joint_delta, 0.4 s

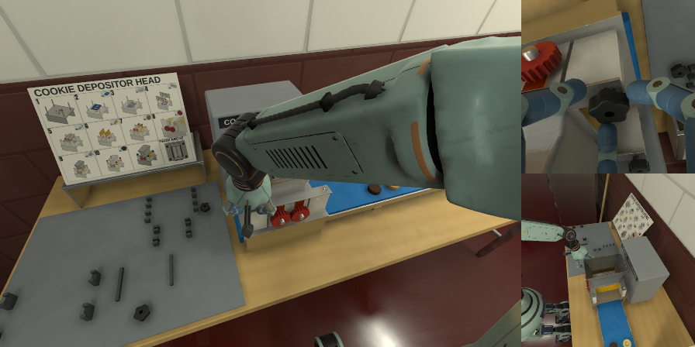R joints -24 -6 120 -22 43 -6, 384 115 999, 30 -7 -95, 70 69 17, 40, tips 0 -28 145, 22 13 145, -26 14 145. Torso joints 185. Base. Camera 56 186 1437, 68 -21 -70, -29 -96 0

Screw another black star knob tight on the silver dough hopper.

R499502500500501503505t500501501i502500502m500500501 B500500500
